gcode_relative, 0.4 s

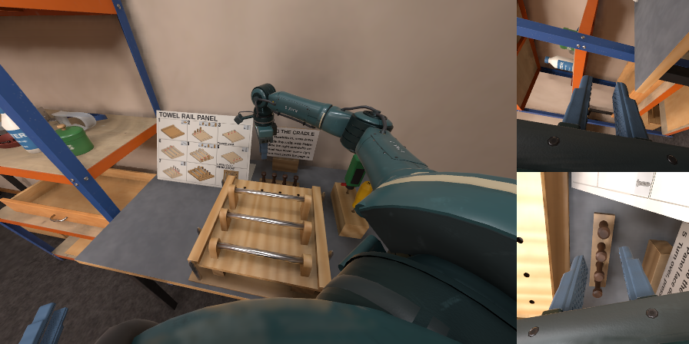R 547 -386 167, 0 -1 -100, 89 -45 0, 36. L 395 231 112, 97 -26 -2, -2 -1 -100, 24. Base. Head -35 40. Camera 99 -49 540, 63 -44 -64, -57 -82 0

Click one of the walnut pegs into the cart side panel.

T1 G91 G1 X-1.6 Y-2.2 Z-52.7
